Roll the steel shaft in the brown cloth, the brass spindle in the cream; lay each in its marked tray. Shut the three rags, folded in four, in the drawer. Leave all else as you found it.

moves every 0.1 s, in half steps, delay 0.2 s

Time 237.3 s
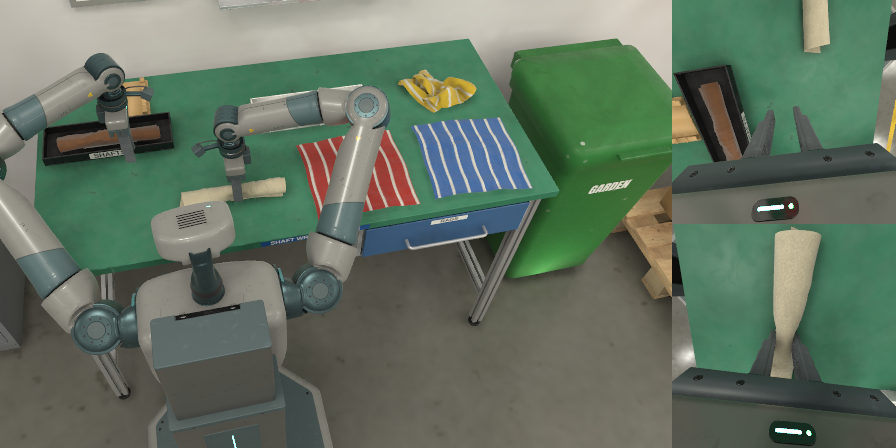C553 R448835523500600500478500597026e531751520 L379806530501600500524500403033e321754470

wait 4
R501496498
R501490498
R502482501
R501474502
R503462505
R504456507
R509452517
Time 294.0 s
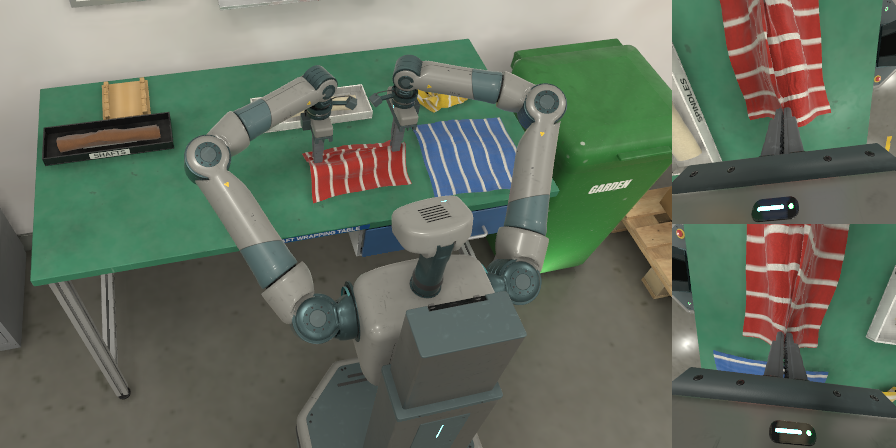C553 R557819559500600500476500597003e638756534 L502819546501600500524500403002e440764488

R493446531 L492448529
R492452535 L490452535
R491460539 L489460538
R490468541 L490468541
R493476538 L491474539
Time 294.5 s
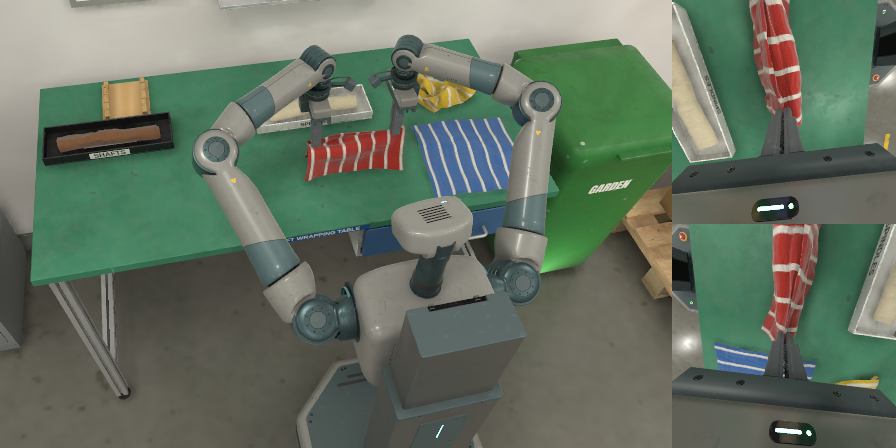C553 R555809565500600500476500597003e634752532 L500809551501600500524499403002e445760489

R493482529 L493482529
R496486520 L494486521
R499492512
hold
hold
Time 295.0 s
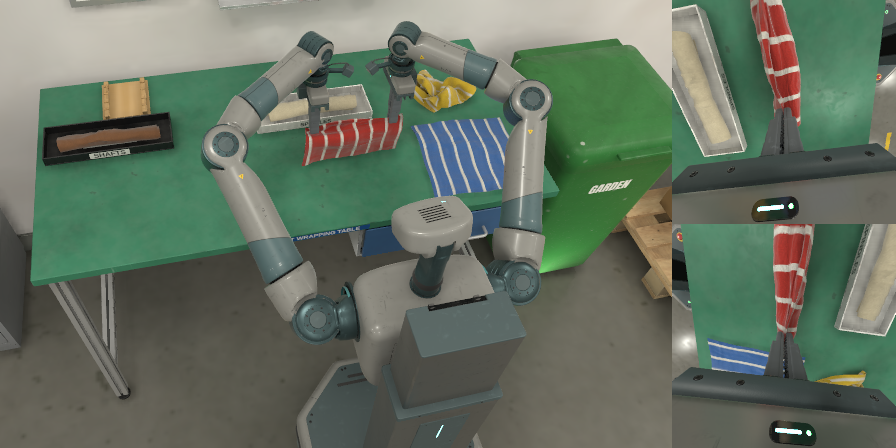C553 R554805572500600500476500597003e628752533 L499805558501600500524500403002e449759492

R501498498
hold
hold
hold
hold
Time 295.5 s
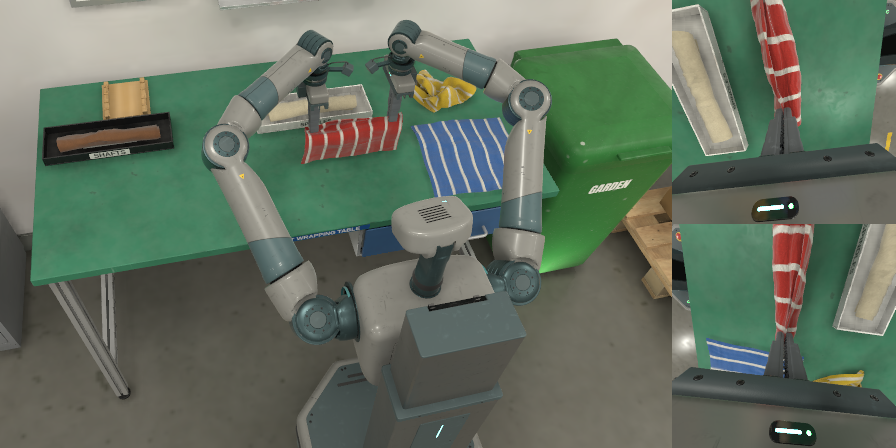C553 R553804572500600500476500597003e628752533 L499804559501600500524500403002e450759492

hold
hold
hold
hold
hold
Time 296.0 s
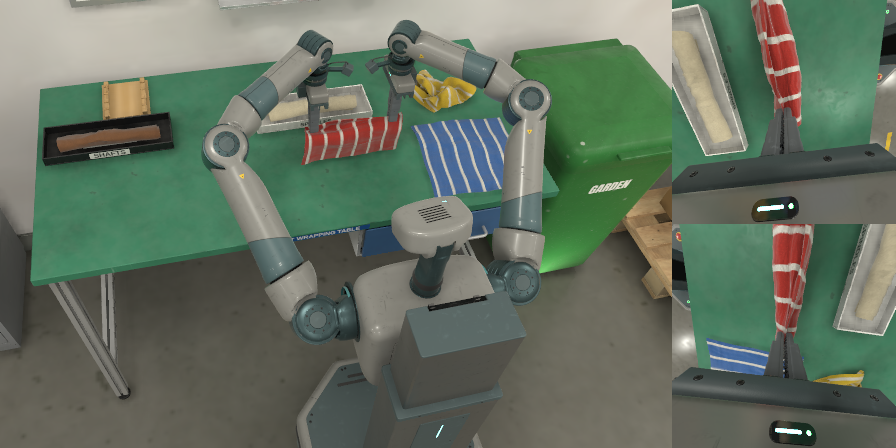C553 R553804572500600500476500597003e628752533 L499804559500600500524500403002e450759492

hold
hold
hold
hold
hold
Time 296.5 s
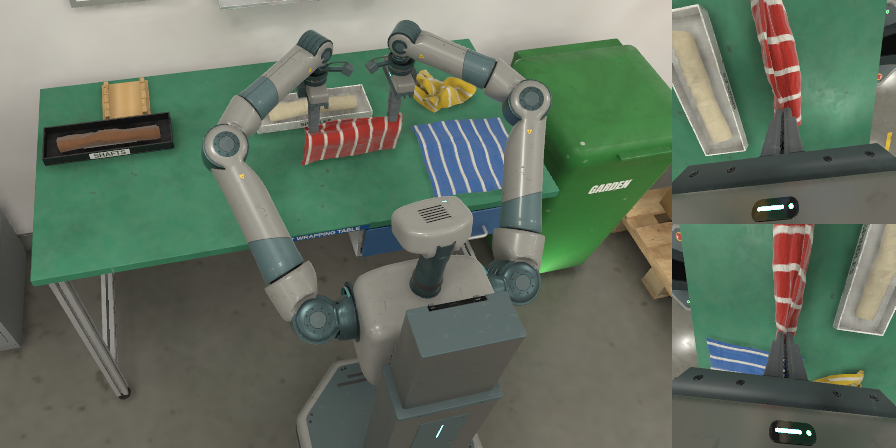C553 R553804572500600500476500597003e628752533 L499804559500600500524500403002e450759492

hold
hold
hold
hold
hold
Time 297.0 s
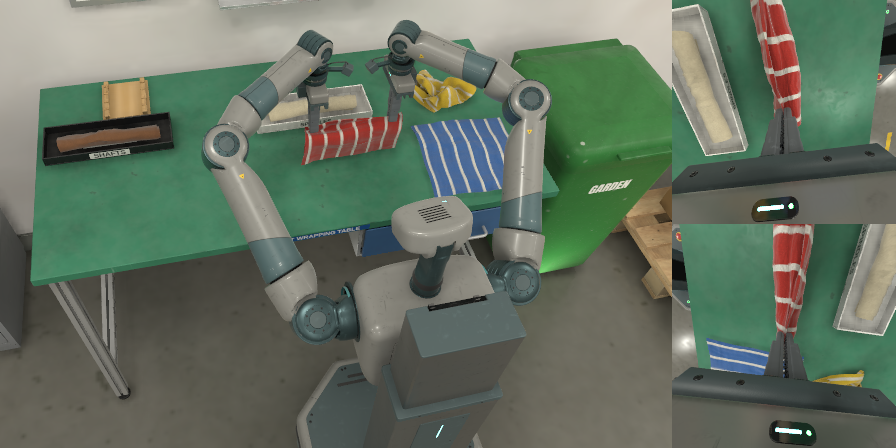C553 R553804572500600500476500597003e628752533 L499804559500600500524500403002e450759492

hold
R501502498502500501500 L501502498502500501500
R501508496504500501500 L501508496504500501500
R503514490508500502500 L503514490508500502500
R507518483512500501500 L503518482512500503500
R508518473514500502500 L506518473515500505500
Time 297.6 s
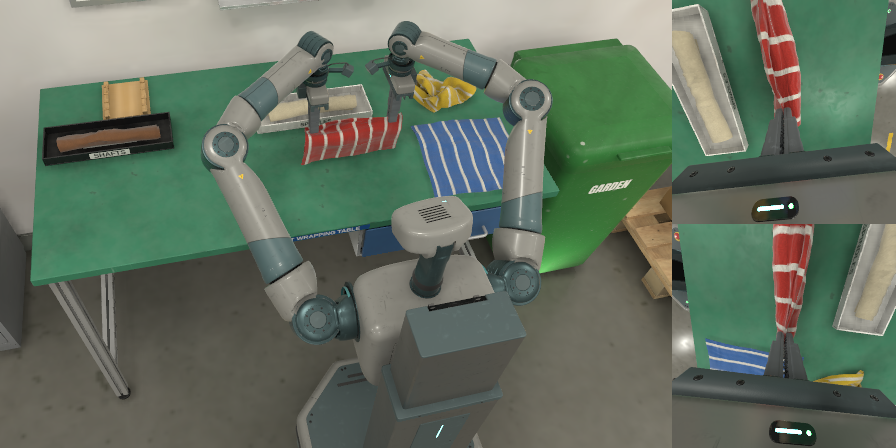C553 R553805572500600501476499597003e628752533 L499805558500600501524501403002e449759492

R511516464516500503500 L509516463517500505500
R511514455517500505500 L511514455517500505500
R514510452517500505500e547484481 L512512451517500505500
R515510450517500505500 L513512450517500505500
R515512450517500505500 L513512450518500503500
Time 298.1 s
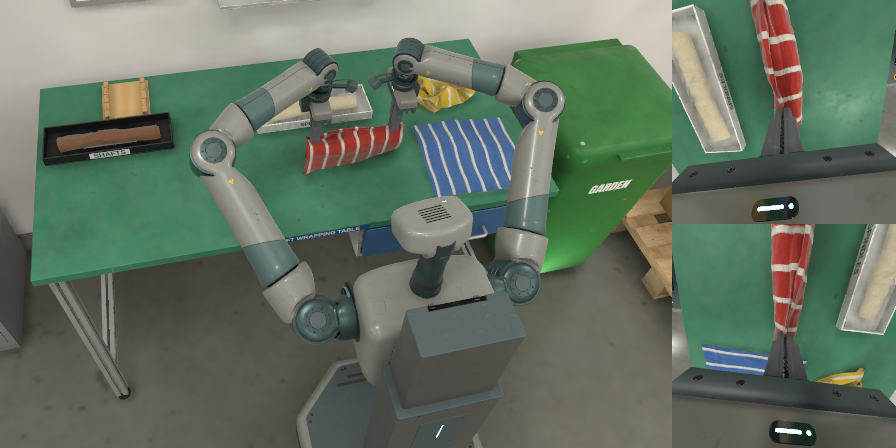C553 R555809567498599511476488596003e635751531 L500809553497599511524512404002e443758487

R512516451517500505500 L512516451518500503500e472492467
R512522453517500505500 L510520453518500503500
R511526455518500503500 L511524455517500505500
R512528458520500504500 L510528457519500506500
R512530460520500504500 L510530459519500506500
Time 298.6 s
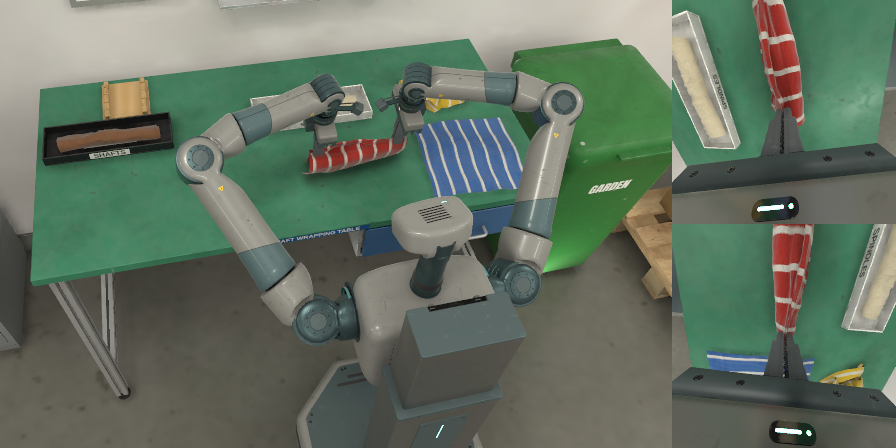C553 R557812558494597523477476594003e644748527 L502812544494597524524524406002e437757480

R510530459519500506500 L510530459519500506500
R510530459519500506500 L510532459519502506500
R509532461519500506500e514490489 L510532459520502504500
R509534461520500504500e507490490 L509534461518500503500
R511534462518500503500e502490492 L509534461518500503500
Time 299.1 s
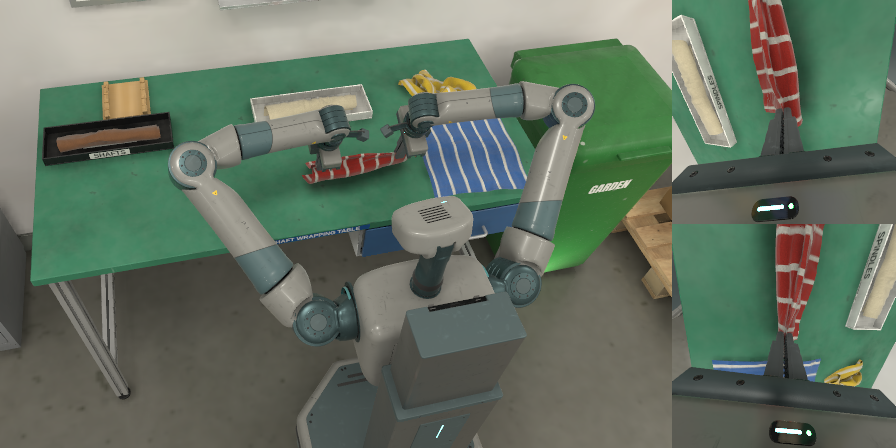C553 R559818550491593536478463590003e649747524 L504818536491593536522537410002e434756476

R511536462518498503500e499494496 L509536463515500505500
R511536464515500505500e496496499 L509536463515500505500
R511538464515500505500 L509538463515500505500
R508536465515500505500 L508538465515500505500
R508534467516500503500 L508534467515500505500
